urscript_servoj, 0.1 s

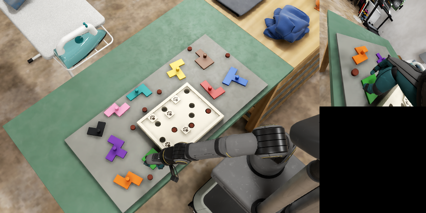R joints -96 23 -46 122 17 7 8, 336 344 66, 0 0 -100, 83 56 0, 18, tips 12 18 104, 13 61 105, 5 37 62. Torso joints 564. Base. Camera 4 559 1323, 36 -29 -89, -66 -75 -3
servoj([-1.6776, 0.3951, -0.7947, 2.1373, 0.2923, 0.1196, 0.1387])
rq_move(198)
set_thumb([0.012, 0.018, 0.104])
set_index([0.013, 0.061, 0.105])
set_middle([0.005, 0.037, 0.062])
set_torso([0.564])
set_base([0.000, 0.000, 0.0000])

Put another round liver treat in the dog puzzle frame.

servoj([-1.7431, 0.5258, -0.8024, 2.0512, 0.3409, 0.1389, 0.2372])
set_thumb([0.013, 0.018, 0.104])
set_index([0.012, 0.061, 0.105])
set_middle([0.005, 0.036, 0.062])
set_base([0.000, 0.000, 0.0001])
